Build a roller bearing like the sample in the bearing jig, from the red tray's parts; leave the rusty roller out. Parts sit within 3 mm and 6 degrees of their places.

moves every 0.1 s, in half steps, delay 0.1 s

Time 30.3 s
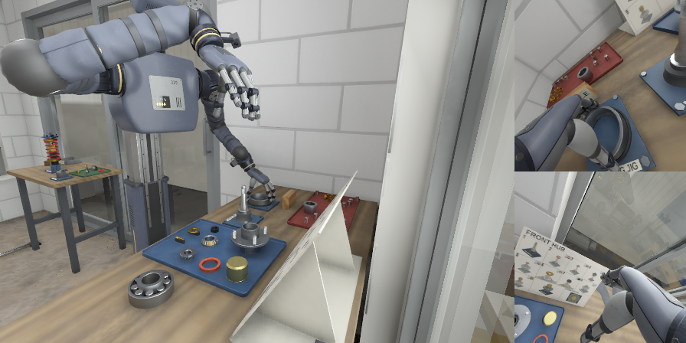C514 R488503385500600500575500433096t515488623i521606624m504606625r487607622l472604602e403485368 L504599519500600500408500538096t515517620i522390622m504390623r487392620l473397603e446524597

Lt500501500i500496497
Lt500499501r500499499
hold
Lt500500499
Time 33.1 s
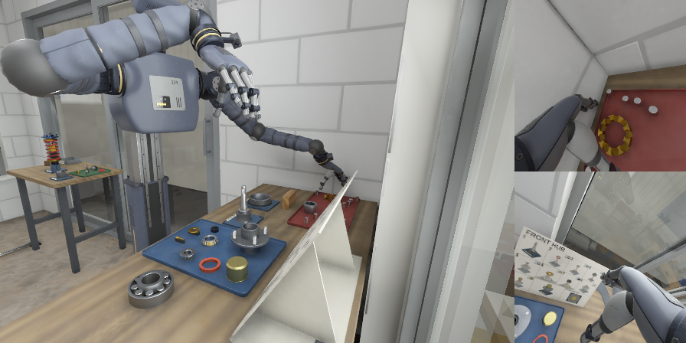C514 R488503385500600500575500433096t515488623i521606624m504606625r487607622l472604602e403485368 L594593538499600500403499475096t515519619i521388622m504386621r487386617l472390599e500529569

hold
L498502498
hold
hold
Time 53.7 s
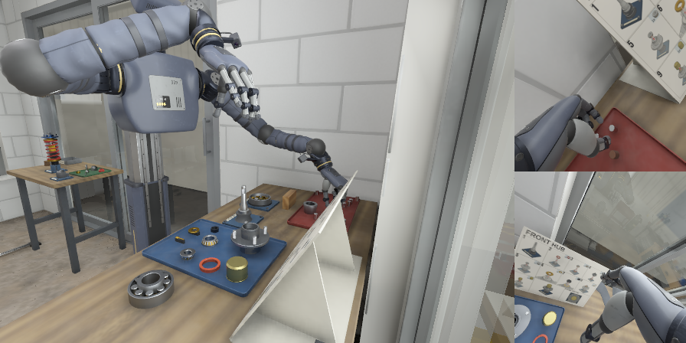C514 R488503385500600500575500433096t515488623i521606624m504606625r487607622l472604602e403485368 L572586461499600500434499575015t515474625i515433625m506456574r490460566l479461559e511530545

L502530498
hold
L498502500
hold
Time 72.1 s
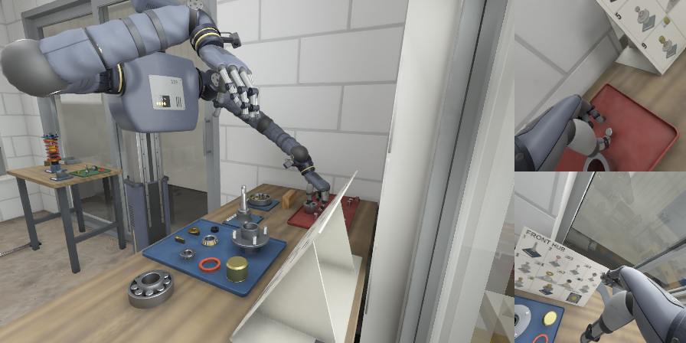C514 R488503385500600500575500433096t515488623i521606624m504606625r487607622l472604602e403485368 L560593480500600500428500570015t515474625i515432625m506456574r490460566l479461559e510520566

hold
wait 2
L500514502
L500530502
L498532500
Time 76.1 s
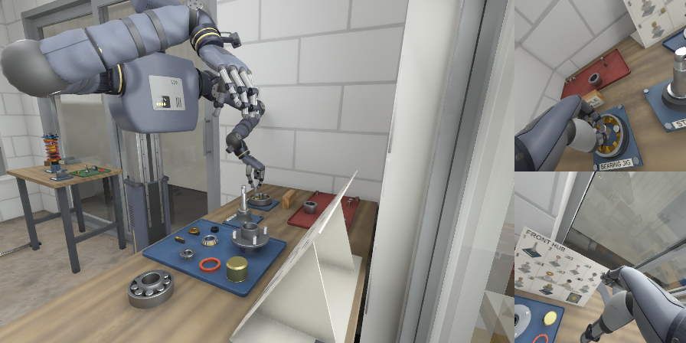C514 R488503386500600500575500433096t515488623i521606624m504606625r487607622l472604602e403486368 L497586517501600500403501524003t515465625i515439626m507456568r490459560l478459555e497503592

L494524504
hold
hold
hold
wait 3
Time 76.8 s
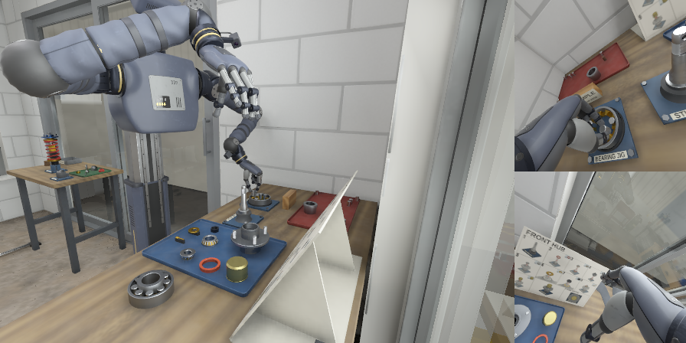C514 R488503385500600500575500433096t515488623i521606624m504606625r487607622l472604602e403486368 L497589518500600500403500523003t515465625i515439626m507456568r490459560l478459555e495505592

L500514498
L500526496
L500524498
L500516500
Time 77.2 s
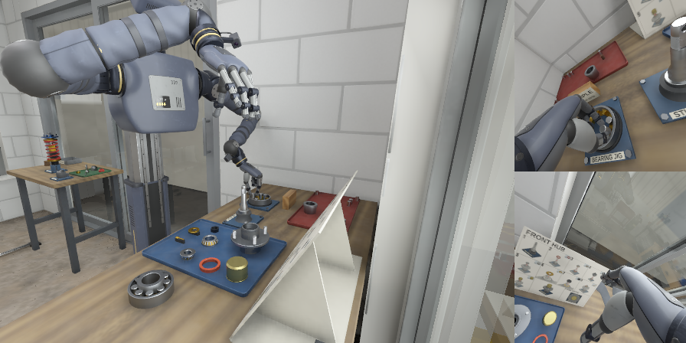C514 R488503385500600500575500433096t515488623i521606624m504606625r487607622l472604602e403486368 L497593517500600500403500523003t515465625i515439626m507456568r490459560l478459555e494508592

L498508500
hold
hold
L500500500500498500500t501495499i501505499
Lt500498500i500502500
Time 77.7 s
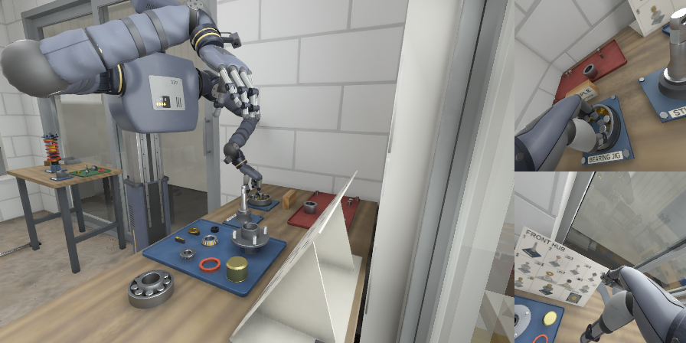C514 R488503385500600500575500433096t515488623i521606624m504606625r487607622l472604602e403486368 L497594517500600500403500523003t515465625i515439626m507456568r490459560l478459555e493509592

L500500500500498500500t500501500i500499500
Lt500502500i500498500
L500500500500498500500t500503499i500497499
L500496500t500504500i499496500
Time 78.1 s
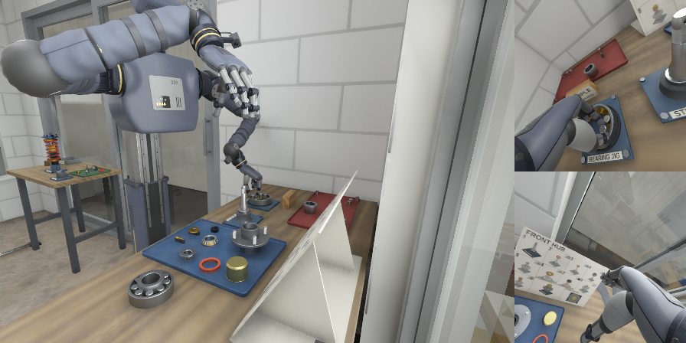C514 R488503385500600500575500433096t515488623i521606624m504606625r487607622l472604602e403486368 L497594517500600500402500521006t515467625i516437626m507456568r490459560l478459555e492510592

L504484500500498500500t500506500i499495500m500500502r500500502l500500502
L512466500r500502503l501502503
L536450500500498500500m500500502r500502503
L562440501m500500502r500501503l501501503
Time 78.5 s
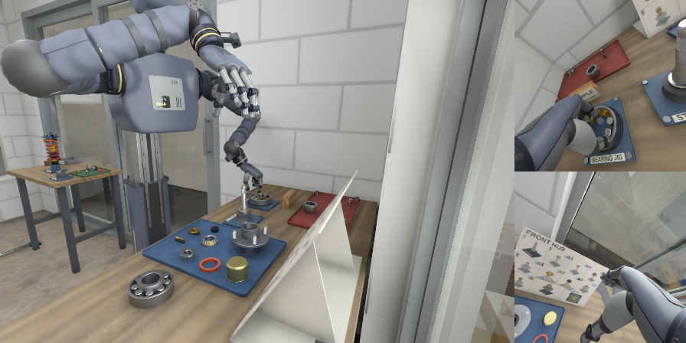C514 R488503385500600500575500433096t515488623i521606624m504606625r487607622l472604602e403486368 L499589517500600500402500520014t514473625i515433626m507456569r490460562l479461557e496504592

L588442499m500500502
L608448499i500501500m500500502
L618458501m499500502r500499501l500500501
L622466499m499500502r500499501
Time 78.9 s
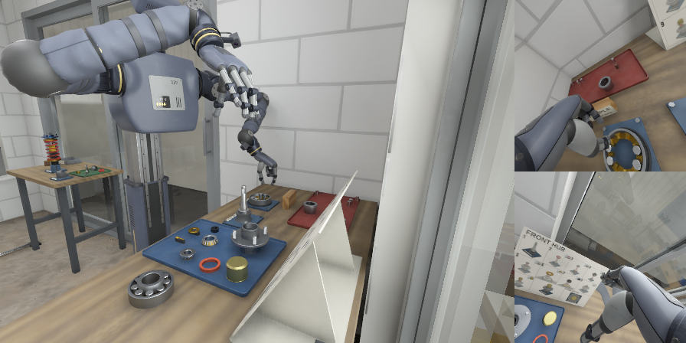C514 R488503385500600500575500433096t515488623i521606624m504606625r487607622l472604602e403486368 L520577517500600500402500520015t514474625i515432626m507456572r490460565l479461559e507483589

L624472499500502500500m500500502
L624478501500504500500r500500501
L624486501500506500500
L626494501500506498500
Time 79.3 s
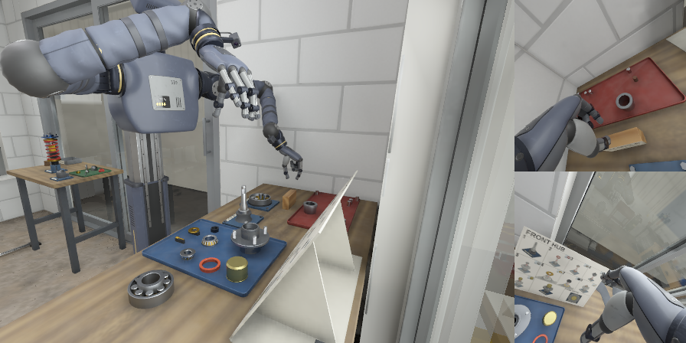C514 R488503385500600500575500433096t515488623i521606624m504606625r487607622l472604602e403486368 L544572517499600500402499521014t514474625i515433626m506456574r490460566l479461560e508477587

L626500501500506498500
L626506501500506498500
L624516501500508498500
L622526501500508500500
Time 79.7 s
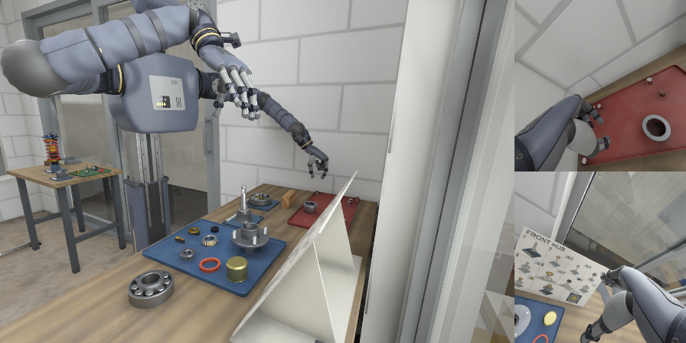C514 R488503385500600500575500433096t515488623i521606624m504606625r487607622l472604602e403486368 L572571517500600500403500526014t514474625i515433626m507456574r490460566l479461560e507493587

L618542499500508500500
L608556497502506498500
L582568497502506498500
L554572499
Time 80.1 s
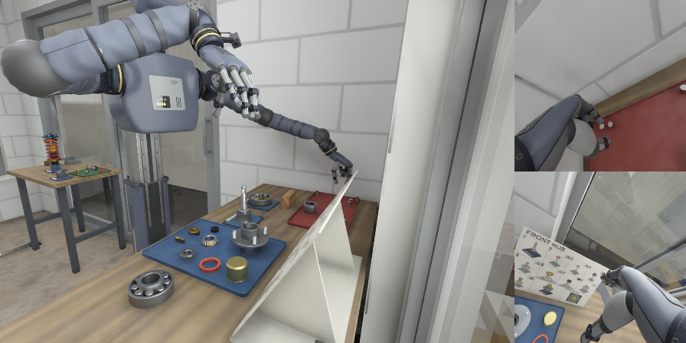C514 R488503385500600500575500433096t515488623i521606624m504606625r487607622l472604602e403486368 L598579517499600499405500531014t514474625i515433626m507456574r490460566l479461560e512513571

L528562500502502498500
L508544500
L500524500
hold
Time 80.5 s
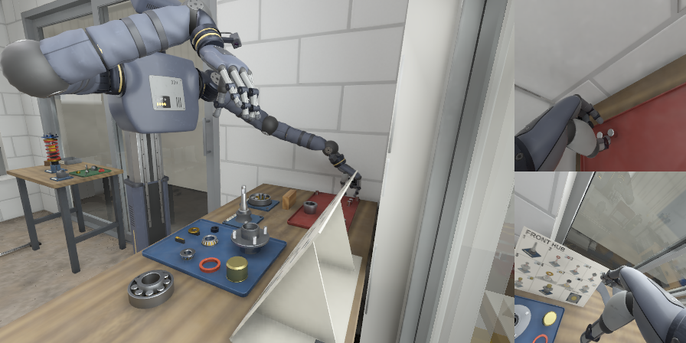C514 R488503385500600500575500433096t515488623i521606624m504606625r487607622l472604602e403486368 L606592517500600500406500533014t514474625i515433626m507456574r490460566l479461560e514520558

hold
hold
hold
hold
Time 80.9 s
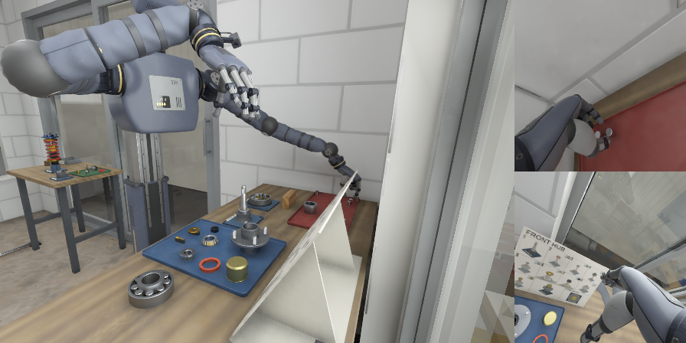C514 R488503385500600500575500433096t515488623i521606624m504606625r487607622l472604602e403486368 L606593517500600500406500533014t514474625i515433626m507456574r490460566l479461560e514521557

hold
L498514500
L498528500
L498532500
L500524500
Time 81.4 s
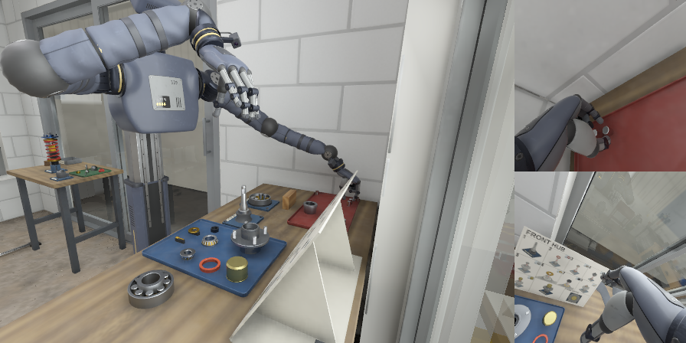C514 R488503385500600500575500433096t515488623i521606624m504606625r487607622l472604602e403486368 L606597517500600500406500533014t514474625i515433626m507456574r490460566l479461560e514522556

L500512498
L500502500
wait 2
Lt501495500i501506500
Lt501494500i501507500
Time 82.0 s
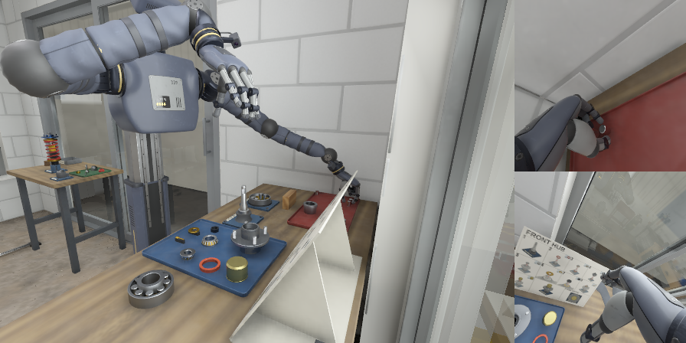C514 R488503385500600500575500433096t515488623i521606624m504606625r487607622l472604602e403486368 L606600517500600500406500533014t514474625i515433626m507456574r490460566l479461560e514523554

Li501507500
Lt500495500i501507500
Lt500495500i500504500
Lt500497499i500505498
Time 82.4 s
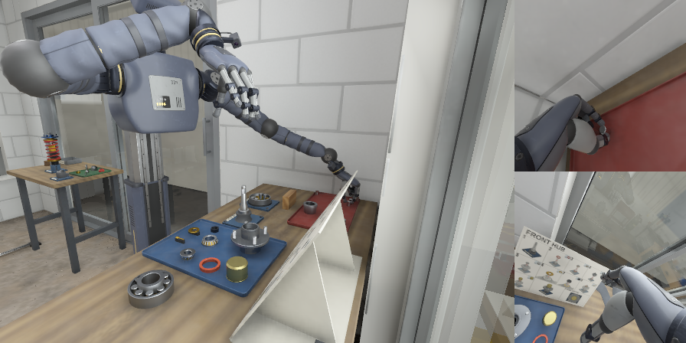C514 R488503385500600500575500433096t515488623i521606624m504606625r487607622l472604602e403486368 L606600517500600500406500533006t515468625i516440626m507456574r490460566l479461560e514523554

Lt501495498i501507497m500500498r500500497l500499498
Lt500495498m500500497l501500497
Lt500491498i501508498m500500497r500500497
Lt500492498m500500497r500500497l500500498
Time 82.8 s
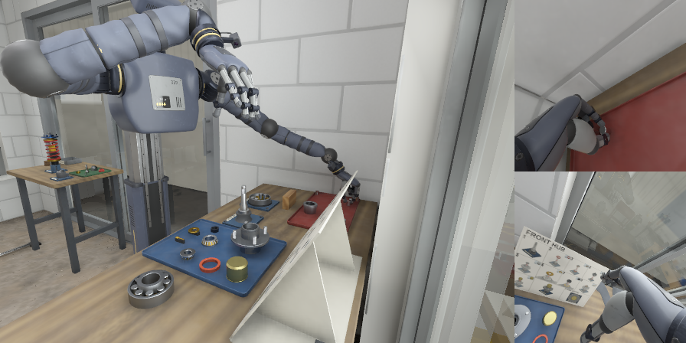C514 R488503385500600500575500433096t515488623i521606624m504606625r487607622l472604602e403486368 L606600517500600500406500533005t515468625i516442626m507456572r490460564l479461558e514523554

hold
L498496500m500500497r500499498l500499498
L494482498
L488462500
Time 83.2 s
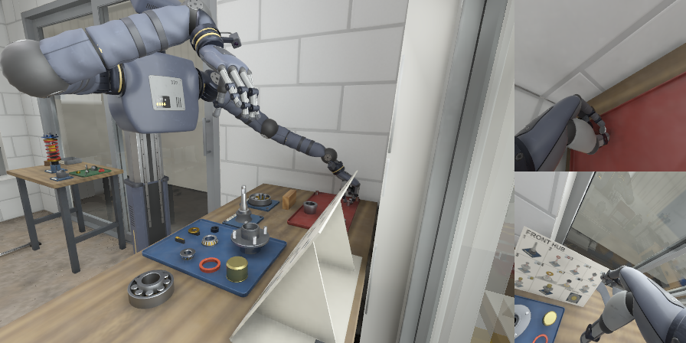C514 R488503385500600500575500433096t515488623i521606624m504606625r487607622l472604602e403486368 L606599517500600500406500533004t515468625i516441626m507456569r490460561l479460555e514523555

L466444500500502500500
L440430497500506500500e481452590
L410428497500508500500
L390434495500508502500
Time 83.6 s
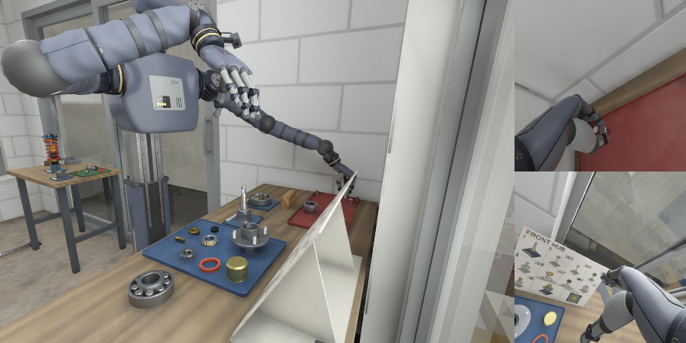C514 R488503385500600500575500433096t515488623i521606624m504606625r487607622l472604602e403486368 L599588517501600500406501535004t515468625i516441626m507456568r490459561l479460555e511517568

L378446493498510502500
L374454493498510502500
L372464491500510502500
L370472491500512502500
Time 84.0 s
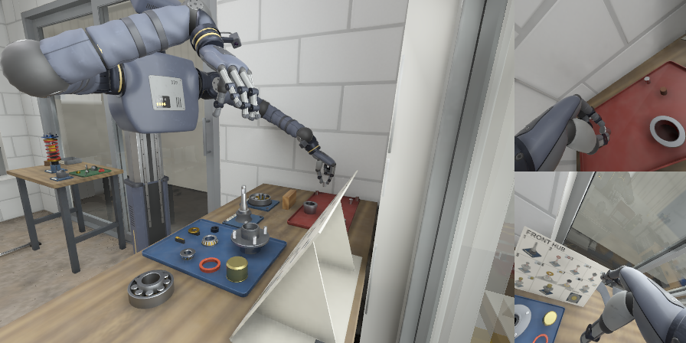C514 R488503386500600500575500433096t515488623i521606624m504606625r487607622l472604602e403486368 L573576516501600500409501541004t515468625i516441626m507456568r490459561l479460555e506497586

L366480491500514502500e518368490
L364486491500516504500e510406486
L368494493500516502500e502448492
L370508497500516502500
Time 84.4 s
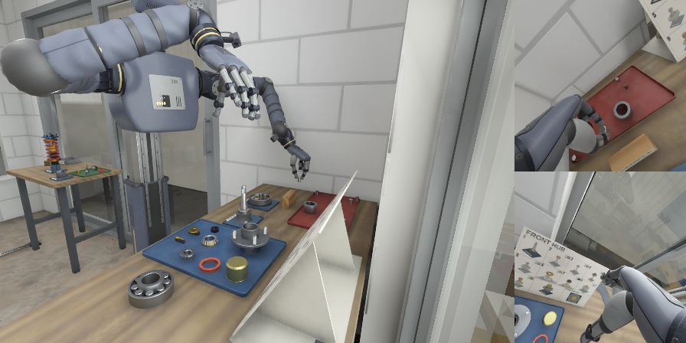C514 R488503385500600500575500433096t515488623i521606624m504606625r487607622l472604602e403486368 L540571513501600500414500551004t515468625i516441626m507456568r490459561l479460555e509469586

L372524497500518502500
L380540495500518502500
L406558495500516502500
L434568495500512500500
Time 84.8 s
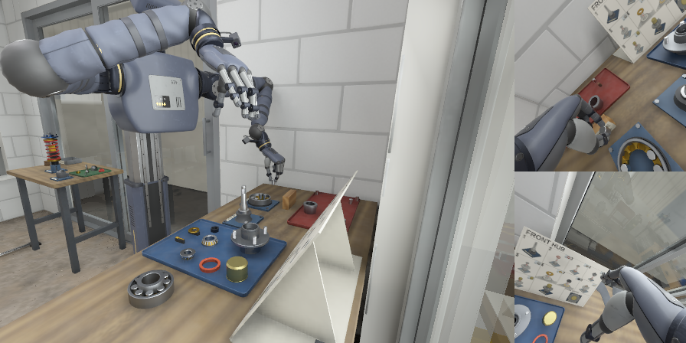C514 R488503385500600500575500433096t515488623i521606624m504606625r487607622l472604602e403485368 L513577512500600500422500562004t515468625i516441626m507456568r490459561l479460555e507480589

L464560498500508500500
L486544500
L496522500
L500506500
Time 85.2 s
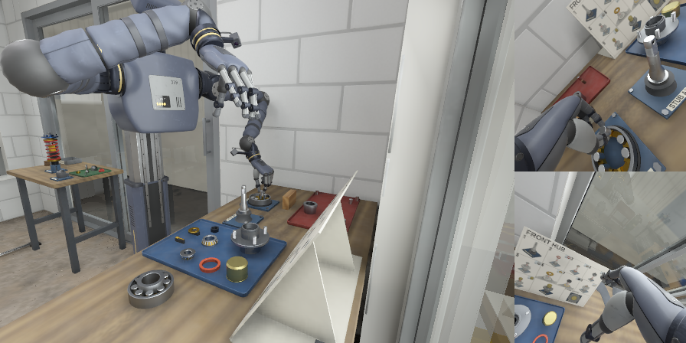C514 R488503385500600500575500433096t515488623i521606624m504606625r487607622l472604602e403485368 L507588512500600500425500566004t515468625i516441626m507456568r490459561l479460555e504490590

hold
hold
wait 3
L500512498t502492498r499499499l500500499
L502524498
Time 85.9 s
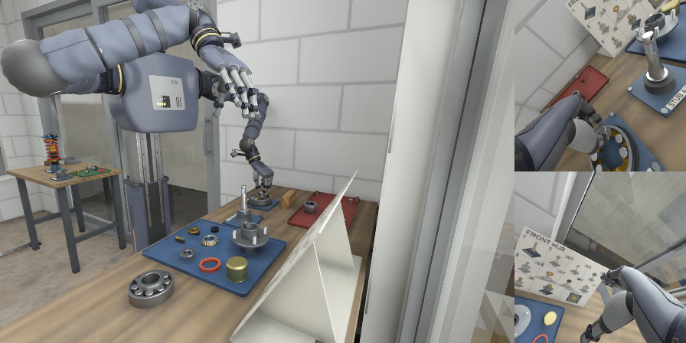C514 R488503385500600500575500433096t515488623i521606624m504606625r487607622l472604602e403485368 L507589512500600500425500566004t515468625i516441626m507456568r490459561l479460555e503492590

L502524498
L500518500
hold
L500502500
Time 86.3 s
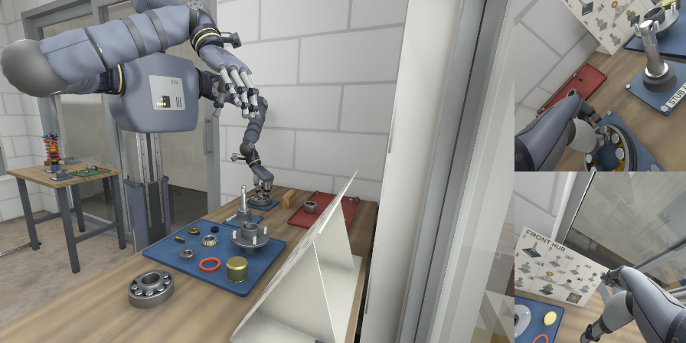C514 R488503385500600500575500433096t515488623i521606624m504606625r487607622l472604602e403485368 L507594512500600500425500566004t516468625i516441626m507456568r490458560l478460554e502496590

hold
hold
Lt500494499i501506499
L500500500500498500500t500498500i500502500
Lt500501500i500499500
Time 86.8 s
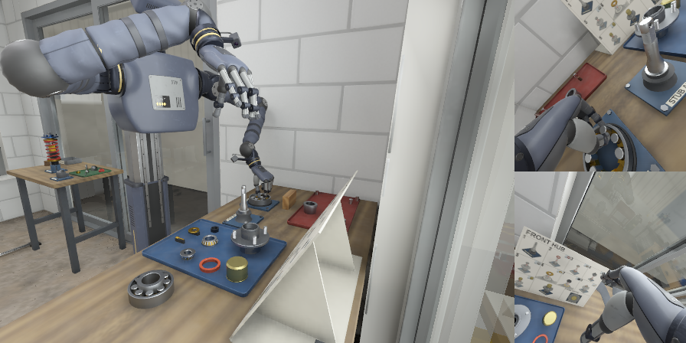C514 R488503385500600500575500433096t515488623i521606624m504606625r487607622l472604602e403485368 L507594512500600500425500566005t516468625i516441626m507456568r490458560l478460554e502496590

L498500500500498500500t500502500i500498500
Lt500503499i500497499
L500496500500498500500t500504499i499496499
L502482502t500505499i499492499m500500502r500500502l500500502
